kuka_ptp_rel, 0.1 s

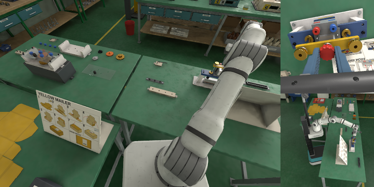R joints 39 57 46 0 77 168, 628 -453 225, 0 0 -100, -44 -90 0, 27. Torso joints 591. Base. Head -2 53. Camera -3 147 764, 60 -2 -80, -4 -100 0

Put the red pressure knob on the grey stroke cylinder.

PTP_REL {A1 0.00, A2 -0.05, A3 0.09, A4 -0.01, A5 -0.07, A6 -1.59}
GRIP(0.0)
